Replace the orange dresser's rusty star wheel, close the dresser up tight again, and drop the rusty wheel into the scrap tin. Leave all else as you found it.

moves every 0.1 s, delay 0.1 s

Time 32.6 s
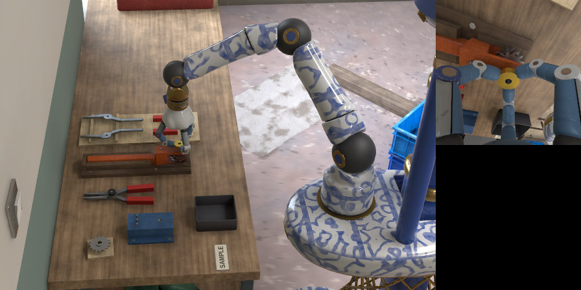C539 R478831655500600500600500497023t500480632i518508632m484510632e555741658

R500497500
R500497500
hold
R500499500
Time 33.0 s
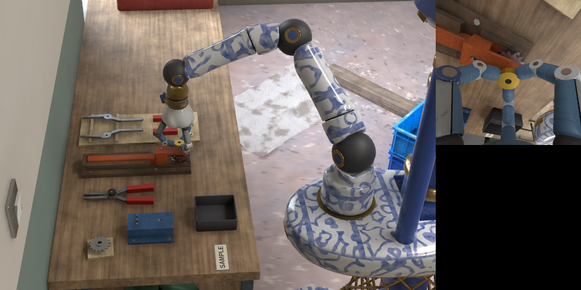C539 R478830656500600500600500500023t500480632i518508632m484509632e555741659

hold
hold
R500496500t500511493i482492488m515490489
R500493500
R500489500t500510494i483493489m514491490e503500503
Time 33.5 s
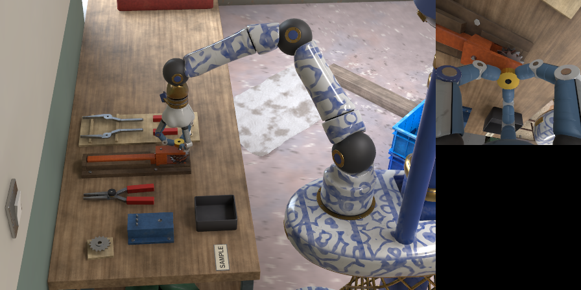C539 R478828656500600500600500500023t500480632i518508632m484509632e556741658

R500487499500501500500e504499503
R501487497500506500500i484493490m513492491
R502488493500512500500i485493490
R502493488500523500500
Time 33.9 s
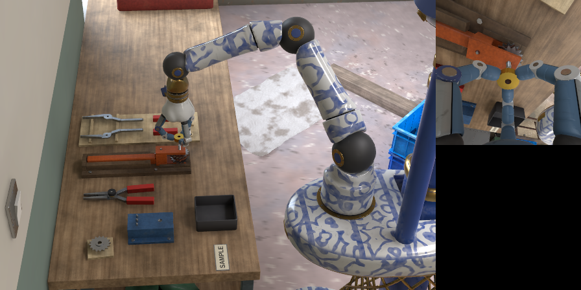C539 R478823654500600500600500490023t500480632i517509632m483509632e557739658

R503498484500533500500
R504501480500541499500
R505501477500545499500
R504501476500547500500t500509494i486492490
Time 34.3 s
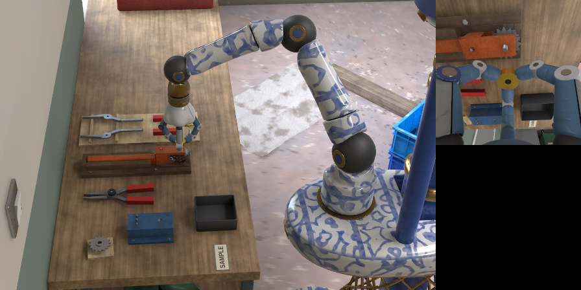C539 R480823646500600500577500437023t500480632i517509632m483509632e557733650

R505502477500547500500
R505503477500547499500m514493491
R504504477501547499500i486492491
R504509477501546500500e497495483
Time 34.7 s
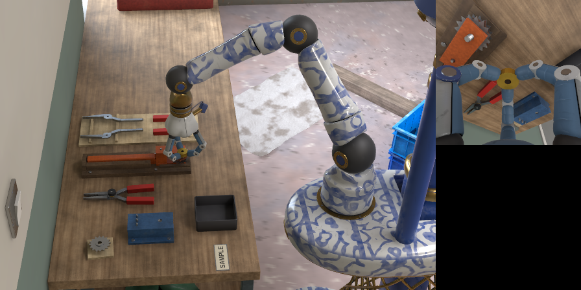C539 R481824635500600500517500401023t500480632i517509632m483509632e556729640

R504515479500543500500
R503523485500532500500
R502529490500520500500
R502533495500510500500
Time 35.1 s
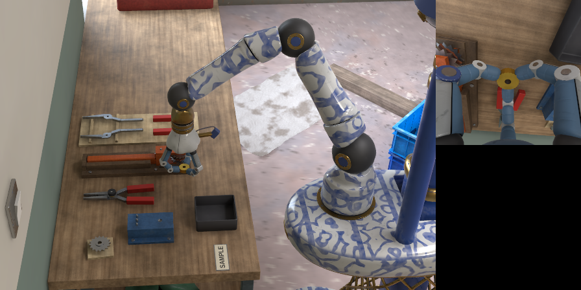C539 R482834628500600500468500405023t500480632i517509632m483509632e552729636

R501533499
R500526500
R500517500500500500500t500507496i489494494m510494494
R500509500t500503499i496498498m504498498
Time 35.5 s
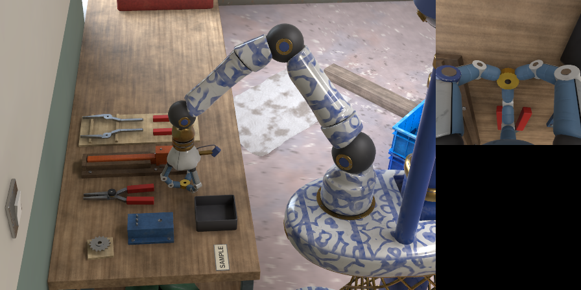C539 R483846628500600500465500406023t500480632i517509632m483509632e546734637

R500504501t500499500i500501500m500500501
Rt500499500i501500500m499501500
Rt500498499i501501499m499501499
Rt500498499i501501499m498501499
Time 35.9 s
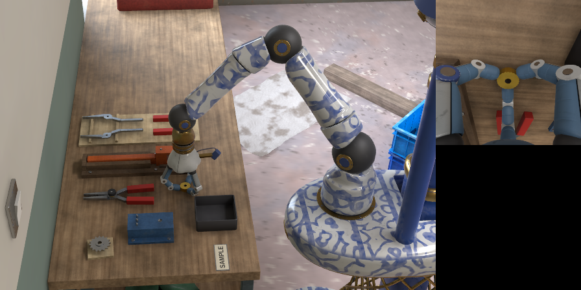C539 R483847628500600500465500406028t500478632i519510633m481510633e546734637

Rt500494500i505503499m495503499
Rt500492501i508505500m492505500
Rt500495501i506504500m494504500
R500496500i503502500
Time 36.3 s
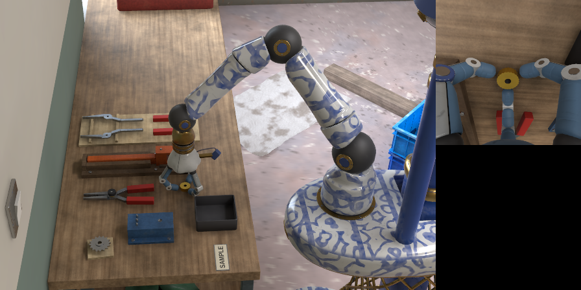C539 R483847628500600500465500406042t500470632i525514632m475514632e546734637

R500488500t500499500i501502500m498502500
R500477500i501501500
R500467500t500499500
R499463501500505500500
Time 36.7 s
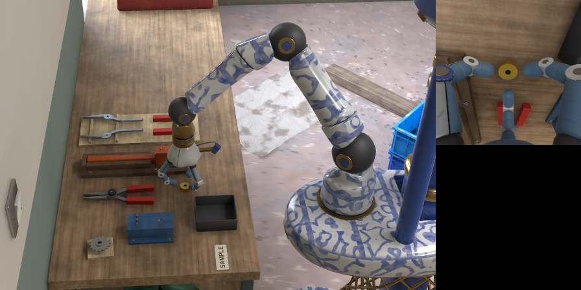C539 R483838628500600500465500406046t500470632i527515632m473515632e550730636

R498466505500514500500
R496472510500525500500t500495505i504503505m496502505
R494480514500537500500t500495504
R492488516500544500500
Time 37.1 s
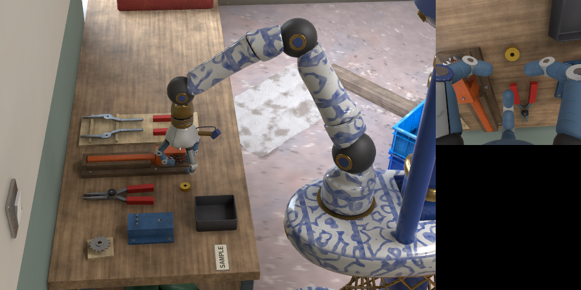C539 R481825632499600500433500425053t500466636i530518636m470517636e555726632

R492494517500546499500t500499500m499501501
R492498518500547499500
R493500518500548500500e494504501
R493501517501547500500
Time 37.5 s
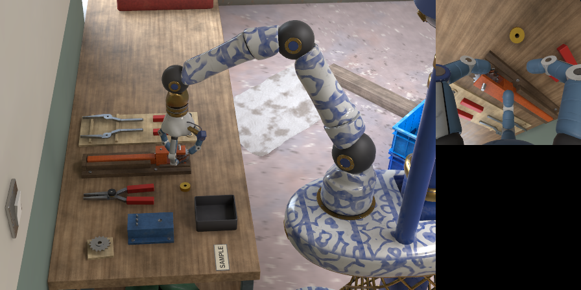C539 R478824640500600500401500488055t500465636i531518637m469518637e552728632

R493501518501547500500t500499501
R492501517500547500500
R493501518500548500500
R493501518501548500500
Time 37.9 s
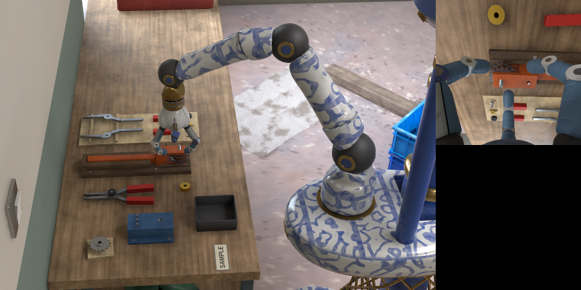C539 R475824648500600499417500556056t500464637i531518637m469518637e548730631

R493501517501547500500
R493501517501544500500
R494500515500540500500
R495500511500532500500
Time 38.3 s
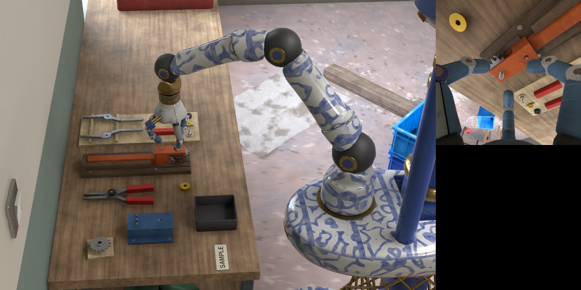C539 R472824655500600500471500596056t500464637i531518637m469518637e544733630

R497500508501522500500
R498500505501513500500
hold
hold
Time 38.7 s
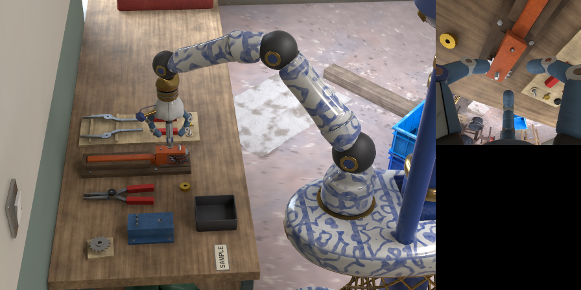C539 R471824657500600500493500600056t500464637i531518637m469518637e543734630

hold
R500505500
R500511500
R500517500
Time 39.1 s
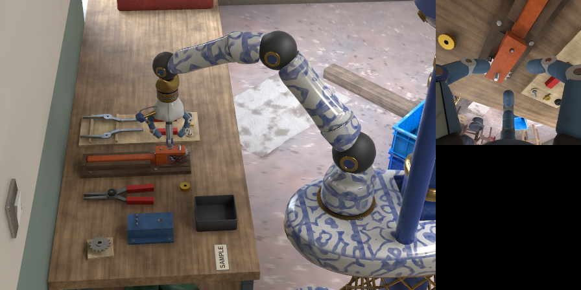C539 R471827657500600500493500600056t500464637i531518637m469518637e542734630

R500519500e496505506
R500516500
R500511500t500502498i498498497m502498497
R500506500t500503498i499499500m501499500
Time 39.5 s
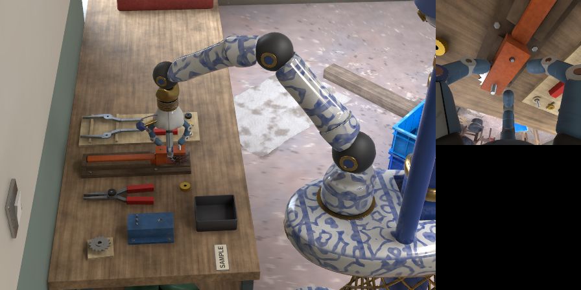C539 R471834657500600500492500600055t500464637i530518637m470518637e540736632

R500503500t500504499i495497499m505497499
R500502500t500503497i497498497m504498497
R500502500t500502498
Rt500497501i499499497
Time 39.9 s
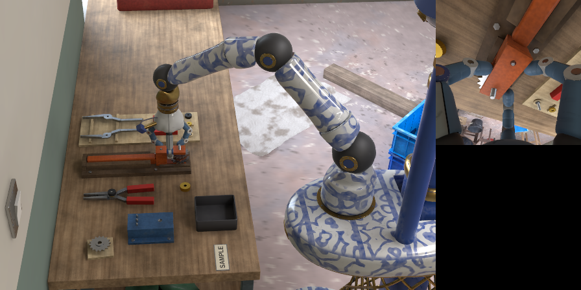C539 R471835657500600500492500600047t500468634i527516634m474515634e540737632

Rt500497503i498498499m497502502
Rt500499501i498499499m501499499
Rt500505497i494497497m506496497
Rt500509495i491495495m511493494
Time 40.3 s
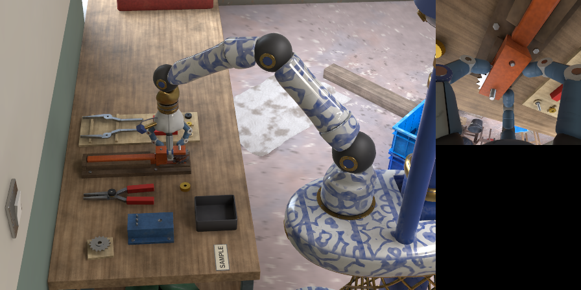C539 R471835657500600500492500600045t500466635i524514632m475515633e540737632

Rt500511495i489493494m512493493
R500498500i492494496m509494495
R500495499t500510494i494493497m506494497
R500491499
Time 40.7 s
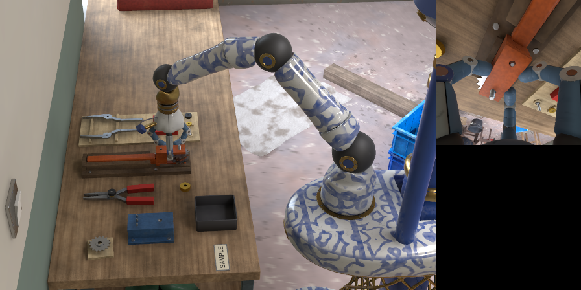C539 R471835657500600500492500600034t500468634i518513630m483513629e540737632

R500487500i497494498m503494499
R500485500
R500485500
R499485500t500509496i497493498m503492497
